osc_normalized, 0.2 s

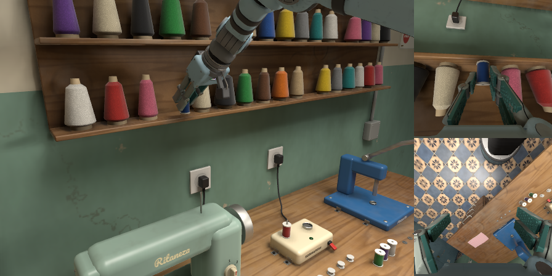R 552 -212 367, 0 0 -100, 0 100 0, 120. L 497 684 501, 47 58 -67, -78 63 0, 27. Camera -244 493 623, 94 17 -29, 18 -98 -1

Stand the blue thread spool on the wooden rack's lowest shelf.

[0.000, 0.000, 0.000, 0.000, 0.000, 0.000, -1.00, 0.075, 0.068, -0.038, 0.000, 0.000, 0.000, 1.00]
